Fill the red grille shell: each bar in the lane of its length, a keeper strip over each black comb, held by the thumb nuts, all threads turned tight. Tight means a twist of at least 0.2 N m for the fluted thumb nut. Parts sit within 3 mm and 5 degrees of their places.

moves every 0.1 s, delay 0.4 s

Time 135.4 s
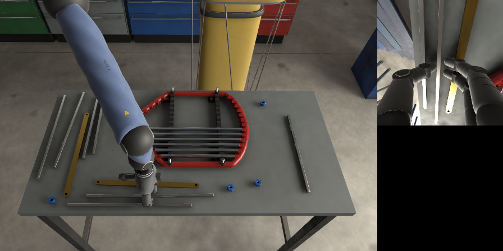C554 R470752358500600500500500600015t500480677i515519678m485518678e423609439

Ri500495500
Rt500511496i500493497m500492497
Rt500522490i500486493m500483494
Rt500529485i500479489m500478490
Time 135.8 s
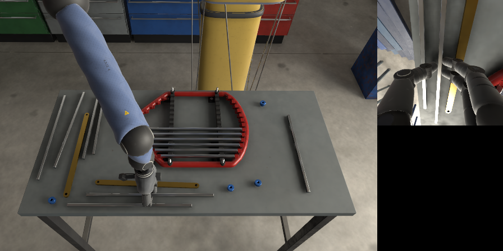C554 R470752358500600500500500600009t500482677i515514678m485514678e423609439

hold
hold
hold
R501486501m500479490
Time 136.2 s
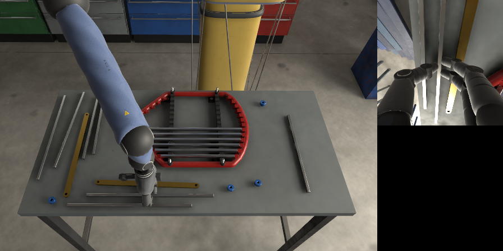C554 R470752358500600500500500600004t500485676i515511678m485511677e423609439

R501474502
R502460503e492479502
R505454510e488475506
R512457524499500500500e481479513
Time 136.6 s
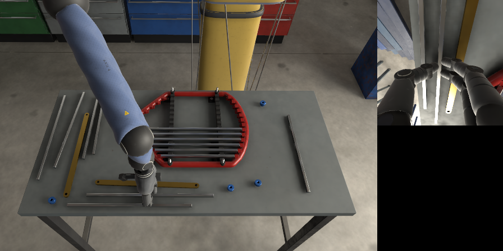C554 R470752358500600500500500600003t500485676i515511678m485511677e423609439

R518470540498500500500e477487518
R523485551e479495518
R525493553498500499500e481500517
R525498554498499499500
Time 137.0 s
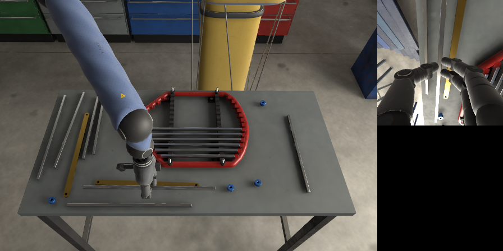C554 R471736361500600499500501600003t500485676i515511677m485511677e418600441

R524499555498499499500
R525499555499500499500
R525499555499500499500e491505511
R525499554498500500500e492505509
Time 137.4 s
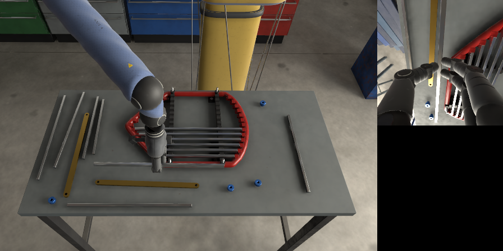C554 R480730381500600495500505600003t500485676i515511677m485511677e409596449

R525499554498500500500e493505507
R525501555498500499500e496509506
R525501553498500499500e498511504
R523507550498500500500e502515500
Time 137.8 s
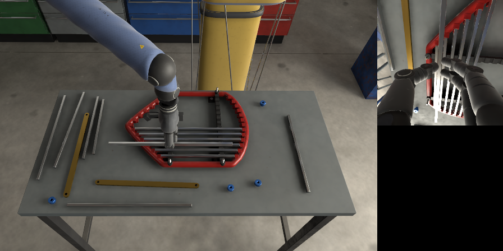C554 R490730404501600491500509600003t500485676i515511677m485511677e403598455

R520513545498500500500e505517498
R514519531
R508520515
R503513506
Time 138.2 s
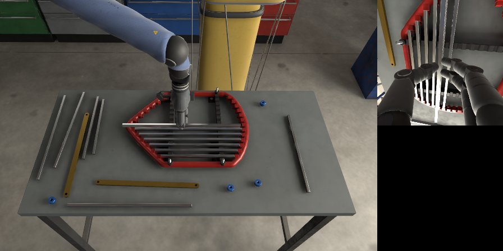C554 R500731426501599487500513599003t500485676i515511677m485511677e402601456

R501504502
hold
hold
R501503501500500499500t500526487m500478490
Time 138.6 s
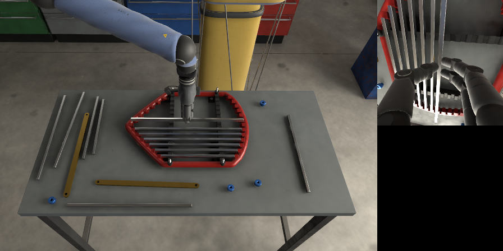C554 R504739437501599486500514599003t500485676i515511677m485511677e405609454

R500509501
R499510502
R500508501
R501505501
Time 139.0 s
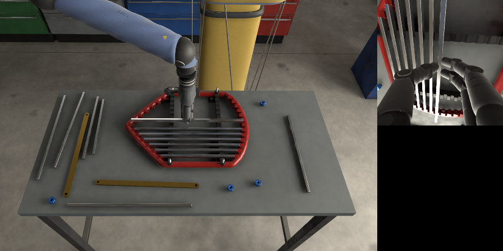C554 R504740437501599486500514599003t500485676i515511677m485511677e405610455

R501502501
R500499501
R499498501
R499498501
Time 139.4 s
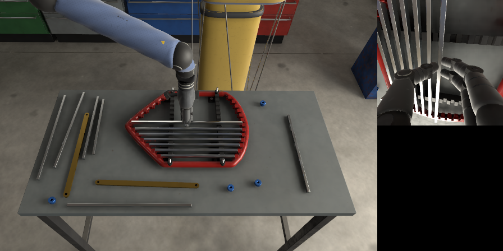C554 R504745437502599486500514599003t500485676i515511677m485511677e404612456

hold
hold
R501499501t500514494i500489495m500488495
Rt500499500i500499500m500499500
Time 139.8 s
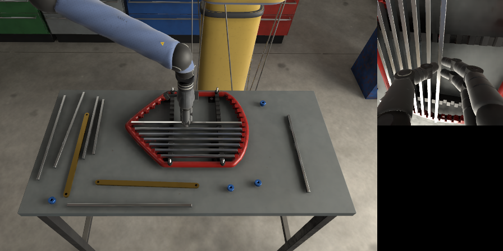C554 R504745437502599486500514599003t500485676i515511677m485511677e404613457

Rt500499500i500501500m500501500
Rt500499500i500502500m500502500
hold
hold
Rt500499500
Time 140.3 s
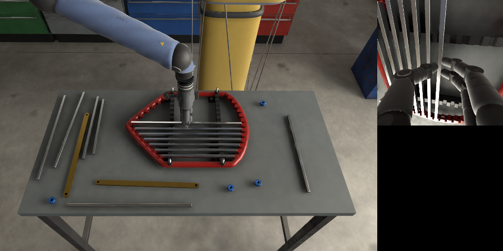C554 R504746437502599486500514599006t500484676i515512678m485512678e404613457

hold
hold
hold
R501497502t500499500
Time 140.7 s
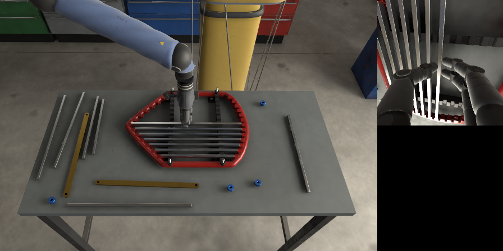C554 R503745437502599486500514599008t500483676i515514678m485514678e404613457

R501496502
R501493502i500501500m500501500
R501490502t500501500i500502500m500502500
R499483498t500500501i500502500m500502500
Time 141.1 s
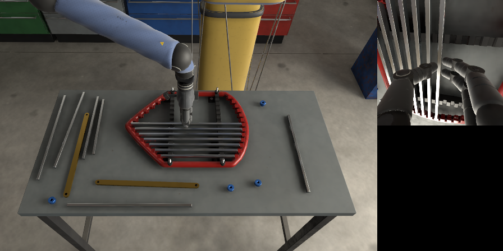C554 R503745437502599486500514599008t500483676i515514678m485514678e404613457

R496475493501500500500i500502500m500502500e492481504
R490473482e490477506
R483479468502500500500e488480509
R477488458e490484509
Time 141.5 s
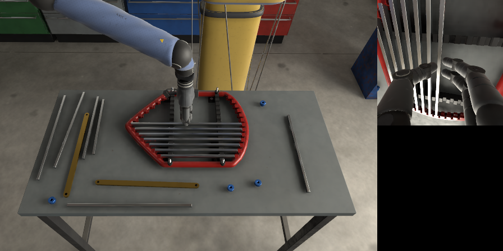C554 R503742437502599486500514599010t500483676i515515678m485515678e403612457

R474493454502500501500e493488506
R473497454502500501500e497492503
R474498455502500501500
R475498455501500500500
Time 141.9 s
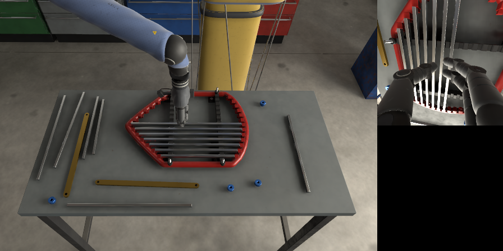C554 R498733427502599488500512599012t500482677i515516678m485516678e400604459

R475497454501500500500
R474498454501500501500
R474498455502500501500e509495489
R474498455
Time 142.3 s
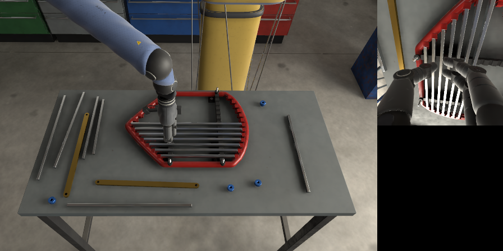C554 R486733407502600491500509600012t500482677i515517678m485516678e399599460

R474497454501500501500
R474498455501500501500
R474498455501500501500
R474499455501500501500e521499479
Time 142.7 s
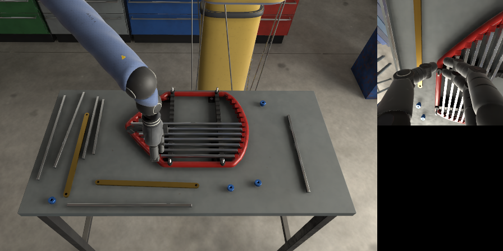C554 R475733388502600495500505600012t500482677i515517678m485516678e401598457

R475501455501501501500e525501476
R477507458501501501500
R480516464501500501500
R485521474
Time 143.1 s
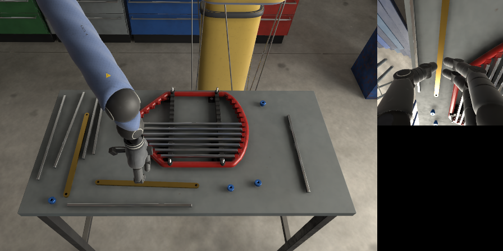C554 R464733368501600498500502600012t500482677i515517678m485516678e406597451

R493523487
R498518498
R500508502
hold
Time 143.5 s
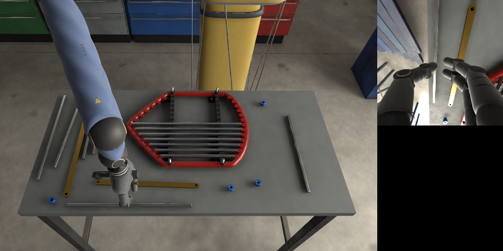C554 R454738350501600501500499600012t500482677i515517678m485516678e417599442

R502499502500500501500
hold
hold
R502507501t500498499i500502500m500502500
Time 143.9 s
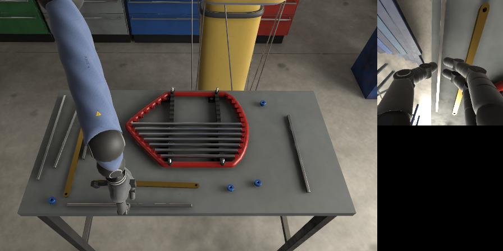C554 R452744348501600500500500600012t500482677i515517678m485516678e421604439

R502515501
R502517501t500498500
R501512500
R501507502
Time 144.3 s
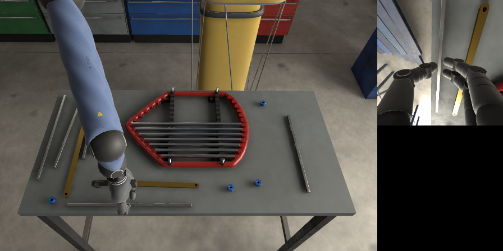C554 R452745348500600500500500600012t500482677i515517678m485516678e421604439

R501503502
hold
R501499501
hold
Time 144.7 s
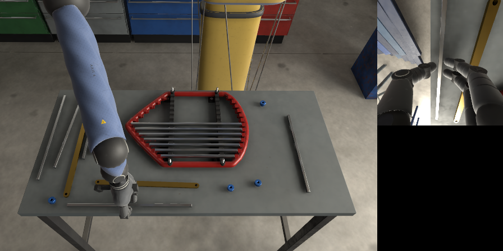C554 R453752348500600500500500600016t500480677i515518678m485518678e424608438

hold
Rt500504500i500496500m500497500
Rt500505500i500495500m500496500
Rt500505500m500496500
Rt500505500i500495500m500496500
Rt500500499i500499500m500496500
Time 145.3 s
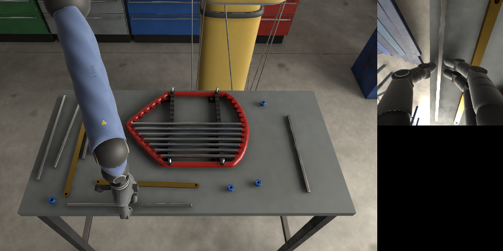C554 R453752348500600500500500600016t500480677i515518678m485518678e424609438

Rt500505498i500496499m500497499
Rt500516493i500488495m500489495
Rt500526487i500481491m500482491
Rt500528485i500478489m500479490
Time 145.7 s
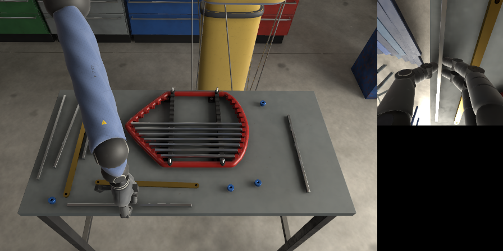C554 R453752348500600500500500600007t500484677i515514679m485514678e424609438

hold
hold
R501486501
R501474502
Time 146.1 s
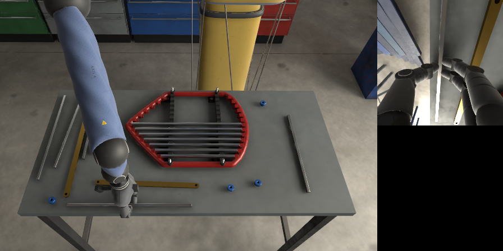C554 R453752348500600500500500600004t500486676i515513678m485513677e424609438

R502460503
R505454509
R514457522499501500500e481476512
R522470537499500500500
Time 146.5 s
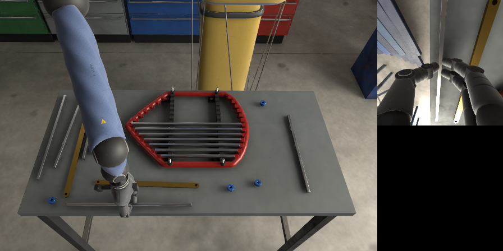C554 R453749348500600500500500600003t500487676i515513678m485513677e424608438

R527484547499500500500
R529492550499500500500
R530497551499500499500
R530499551498500499500
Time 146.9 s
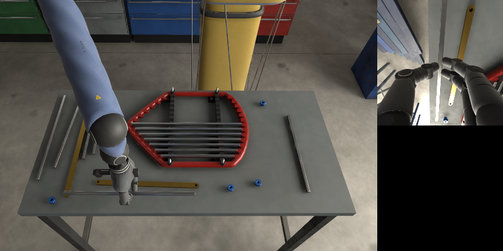C554 R456733355500600499501501600003t500487676i515513678m485513677e416598443

R530499551e486503515
R530499552499500499500e489501512
R530498551499500499500
R530499551499499499500
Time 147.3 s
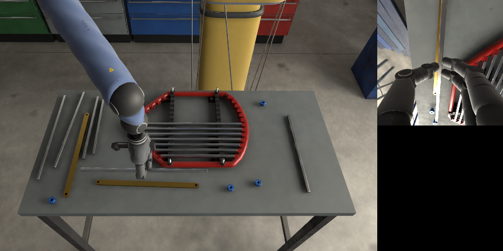C554 R468730375500600495501505600003t500487676i515513678m485513677e406596452

R530499551499499500500
R530499551499500500500e497506504
R530499551498500499500e499505503
R530499551498500499500
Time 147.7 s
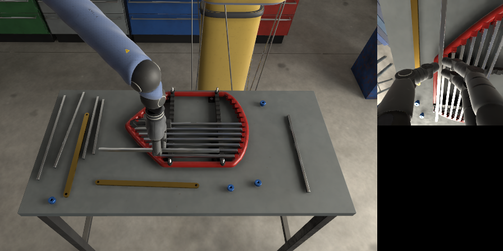C554 R480730396500600492501508600003t500487676i515513678m485513677e400596457

R530500552
R530501551499500500500
R528507547498500500500
R524514542e510518492
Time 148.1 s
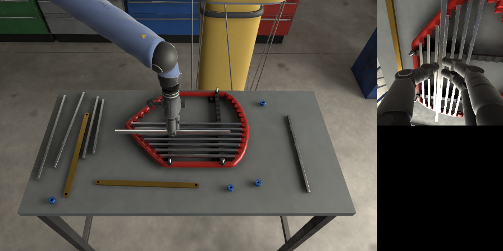C554 R492731417501599489500511599003t500487676i515513678m485513677e399599459

R516519528e507517495
R509520514e502516500
R504513506e498510503
Re495504505
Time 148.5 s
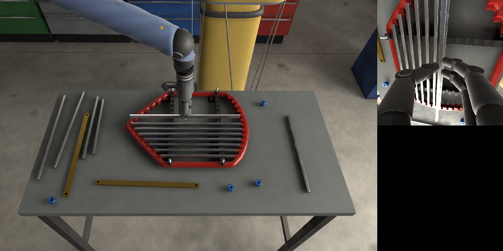C554 R503733438501599486500514599003t500487676i515513678m485513677e402605456

hold
hold
R501505501499500499500
R500510500e494505508
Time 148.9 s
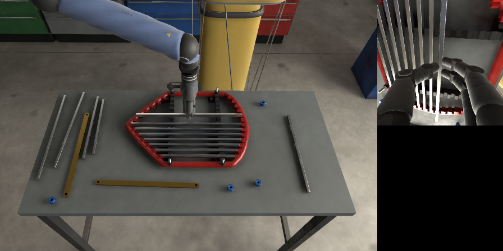C554 R507740443501599486500514599003t500487676i515513678m485513677e406611454

R500511501
R501507501
R501504501
R500502500
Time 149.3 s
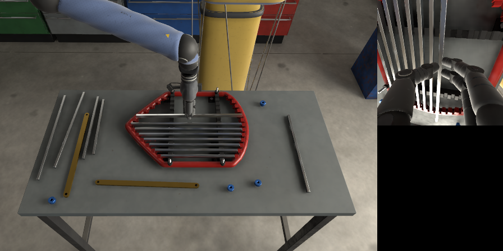C554 R506742443502599486501514599003t500487676i515513678m485513677e406612455

R499500501t500526486i500478489m500478489
hold
R500498501
hold
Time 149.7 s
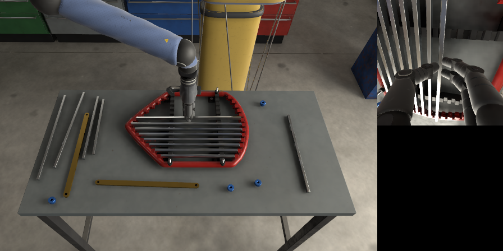C554 R506745443502599486501514599003t500487676i515513678m485513677e405614455

hold
Rt500514494i500488495m500489495
Rt500501500i500499500m500499500
Rt500499500i500501500m500501500
Rt500498500i500502500m500502500
hold
R501499501
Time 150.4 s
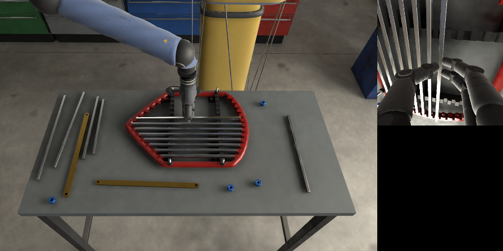C554 R506745443502599486501514599004t500486676i515513678m485513677e405614456

hold
hold
Rt500499500
hold
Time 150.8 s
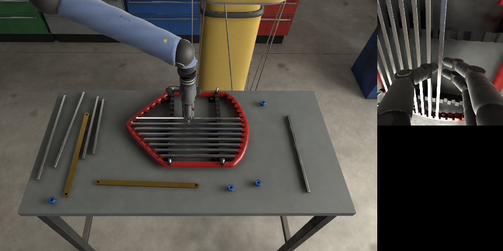C554 R505745443502599486501514599008t500484676i515515678m485515678e405614456

R501498501
R501496502t500499500
R501493502
R501489502
R494487500500502500500i500501500
R480486499501507500500t500499501m500501500
R464488497501512500500i500501500e471483530
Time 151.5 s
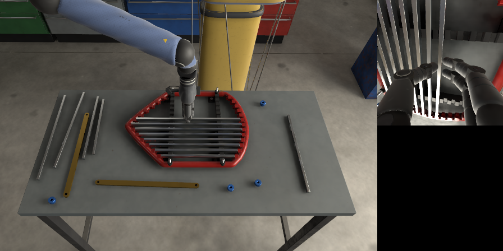C554 R505745443502599486501514599009t500483676i515515678m485515678e405614456

R451493496502515500500e466482539
R445497495502517500500
R444498494502518500500
R444498495501518500500
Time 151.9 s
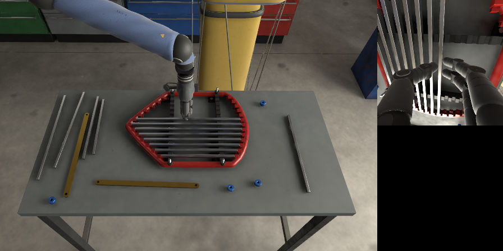C554 R502740443502599486505514599010t500483676i515516678m485516678e401611459

R444499494501518500500e475487543
R444499494502518500500
R444498494502518500500
R444498495501518500500
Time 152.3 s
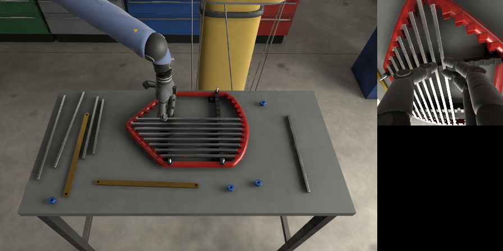C554 R479739440499599489528511595011t500482677i515516678m485516678e387605476

R444498495501518500500
R444498494501518500500
R443498494501518500500e490492528
R443498495501518500500e492491524
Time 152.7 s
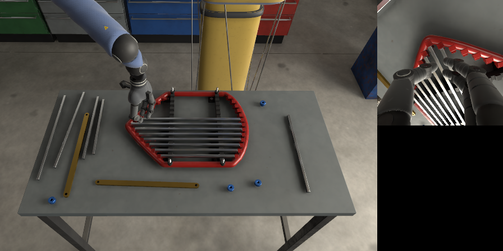C554 R455739437497600492552508585011t500482677i515516678m485516678e377600494

R444498494501519499500
R445499495501518499500
R444498495501518499500
R444498495501518500500
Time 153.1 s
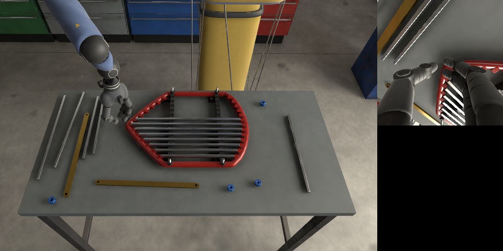C554 R431739435496600495573506568011t500482677i515516678m485516678e372597508

R444498494500518500500
R444498494500518499500
R443498495500518499500
R445499495500518499500e500499498
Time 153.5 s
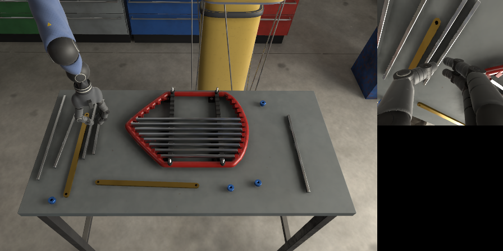C554 R407739432497600498589503546011t500482677i515516678m485516678e369595517

R448502496500517499500e501501492
R458505495500514500500e503502490
R473511498500509501500
R487511500500504501500
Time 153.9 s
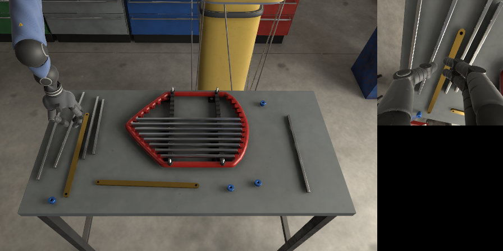C554 R382739429499600499598501521011t500482677i515516678m485516678e368595521

R496506501
hold
hold
hold
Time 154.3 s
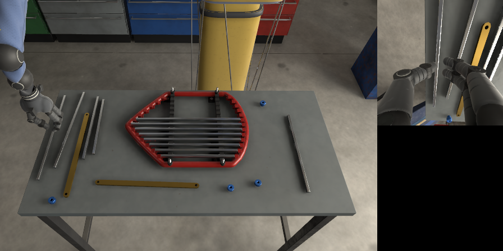C554 R364742427501600500600499501011t500482677i515516678m485516678e369595519

hold
R502499500
hold
hold
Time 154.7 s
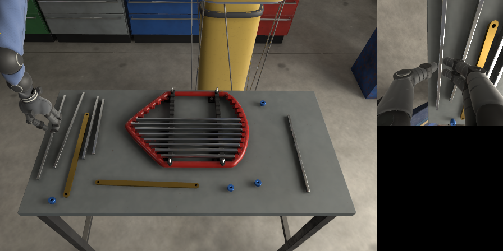C554 R363744427500600500600500500011t500482677i515516678m485516678e369596518

hold
R502506501500501500500t500498500i500502500m500502500
R502514500
R502516500
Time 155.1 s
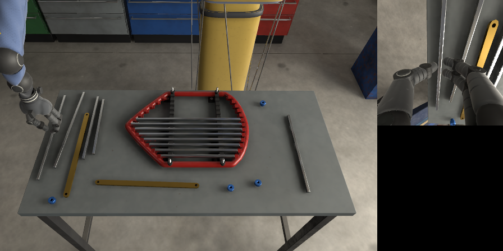C554 R363744427500600500600500500011t500482677i515516678m485516678e369596517

R501512501
R501507501
R501503501
hold
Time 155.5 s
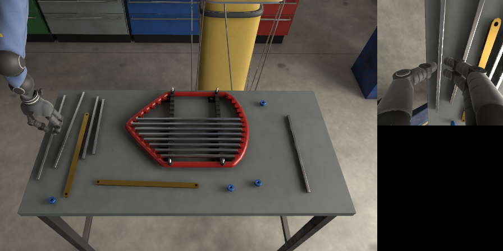C554 R363748427500600500600500500014t500481677i515518678m485518678e369597516

hold
hold
Rt500505500i500495500m500496500
hold
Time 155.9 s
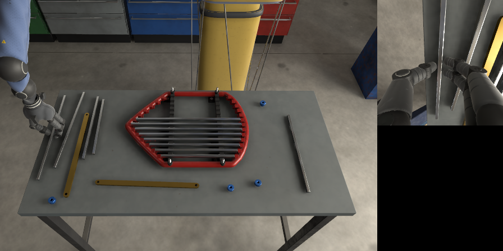C554 R363752427500600500600500500015t500480677i515518678m485518678e370599514

Rt500505500i500495500m500496500
Rt500500499i500495500m500496500
Ri500500499m500495500
Rt500507498i500495498m500496499
Rt500520492i500488495m500490495
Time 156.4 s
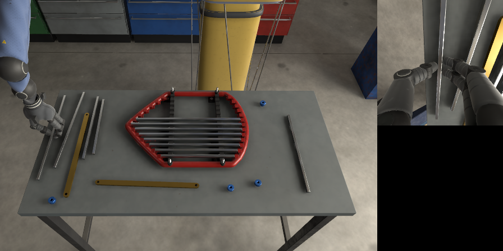C554 R363752427500600500600500500009t500483677i515515678m485516678e370599514

Rt500529486i500480491m500482491
Rt500529484i500478489m500479489
Rt500528485i500477489
Rt500527485
hold
